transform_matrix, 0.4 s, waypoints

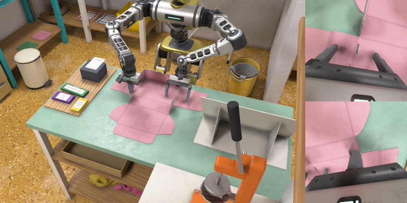R 550 -86 69, 0 0 -100, 1 -100 0, 0. L 458 143 18, 49 1 -87, 2 -100 0, 110. Base. Camera 1539 475 1062, -66 -29 -69, -38 92 -2
right matrix: 1.000 0.010 0.004 0.550 0.010 -1.000 0.000 -0.086 0.004 0.000 -1.000 0.069; gripper: 0.000
left matrix: 0.871 0.015 0.492 0.458 0.013 -1.000 0.007 0.143 0.492 0.000 -0.871 0.018; gripper: 0.110
base: 0.000 0.000 0.000

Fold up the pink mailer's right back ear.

right matrix: 1.000 0.011 0.003 0.557 0.011 -1.000 0.001 -0.051 0.003 -0.001 -1.000 0.023
left matrix: 0.874 0.016 0.486 0.457 0.013 -1.000 0.011 0.144 0.487 -0.003 -0.874 0.001
